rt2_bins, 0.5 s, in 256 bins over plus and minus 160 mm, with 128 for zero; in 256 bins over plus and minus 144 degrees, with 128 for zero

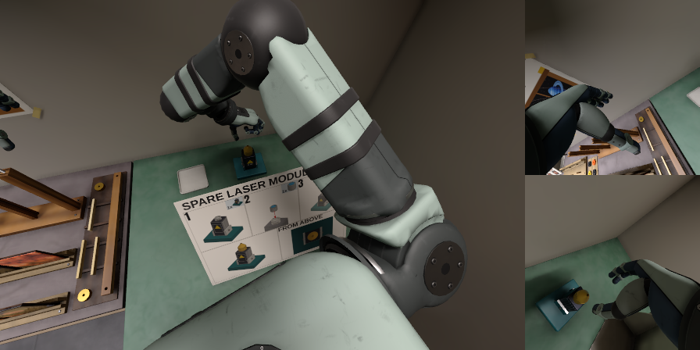R 504 -191 195, -1 0 -100, -6 -100 0, 52, tips 12 8 104, 20 75 105, 5 71 105, -8 33 52. L 524 213 426, 0 0 -100, -100 0 0, 81, tips 13 10 103, 18 -89 104, 3 -89 105, -11 -90 102. Base. Head -29 60. Camera 113 -31 685, 43 -24 -87, -48 -88 0

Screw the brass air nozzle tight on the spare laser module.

0 129 128 137 128 128 128 76 128 128 128 128 126 128 128 128 128 128 128 129 128 128 128 128 128 128 0 128 128 128 128 128 128 128 128 128 128 128 128 128 128 128 128 128
